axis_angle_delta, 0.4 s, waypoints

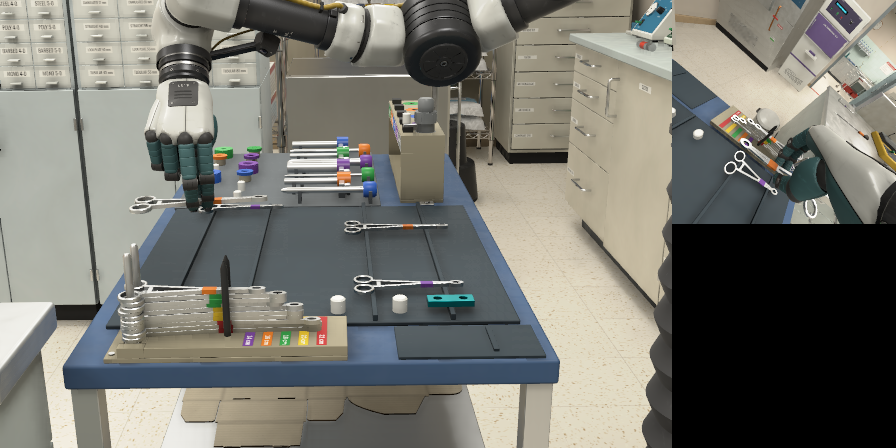R 467 -538 148, 0 0 -100, 58 82 0, 6, tips 15 37 124, 23 57 125, 7 58 125, -10 42 56, -22 42 51. Base. Camera 968 313 426, -61 -73 -31, -77 64 -1

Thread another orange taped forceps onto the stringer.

position: 5.2 6.5 0.0; rotation: -0.31 0.21 -0.93 0.8; gripper: 0.0; thumb: 0.0 1.4 -0.5; index: -0.1 -0.6 -0.2; middle: -0.1 -1.0 -0.5; ring: 0.0 0.1 0.0; little: 0.0 0.0 0.1
